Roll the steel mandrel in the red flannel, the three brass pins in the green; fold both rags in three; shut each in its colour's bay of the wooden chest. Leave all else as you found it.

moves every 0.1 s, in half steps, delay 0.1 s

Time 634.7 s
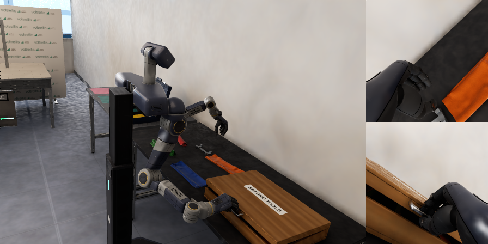C520 R572705540566567536558425532005t515536624i521556626m504556625r488556622l473558609e473688565 L578684713492600495407491464028t515475624i521431625m504432625r488431622l472429609e490668711

R497494500
hold
Rt501509498
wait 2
R500484503501498499500
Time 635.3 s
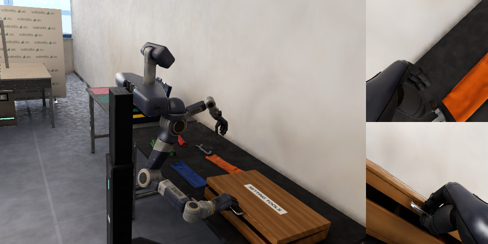C520 R572705540566566535558425532002t515539624i521556626m504556625r488556622l473558609e473688565 L578684713492600495407491464028t515475624i521431625m504432625r488431622l472429609e490668711

R504468504
R507452507t501507498
R509440508501502499500
R512434508
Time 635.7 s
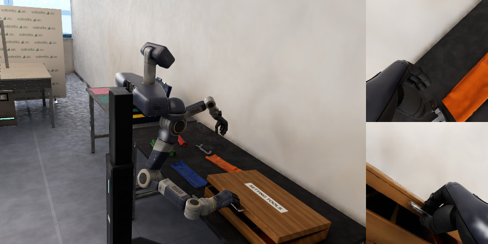C520 R573697540566566536558425532002t515539624i521556626m504556625r488556622l473558609e473688564 L578684713492600495407491464028t515475624i521431625m504432625r488431622l472429609e490668711

R513434509501500499500t500507498
R515436510
R516438512500500497500t500506498
R519438512
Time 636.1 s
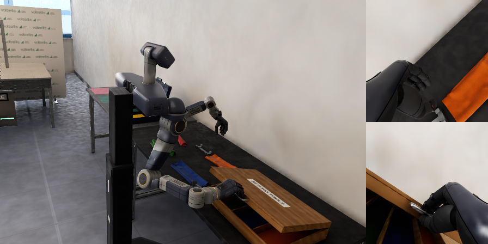C520 R577684542567565537557424531002t515539624i521556626m504556625r488556622l473558609e473688560 L578684713492600495407491464028t515475624i521431625m504432625r488431622l472429609e490668711

R521438513501500499500
R522440514503500497500
R524442516
R526442515t500505499
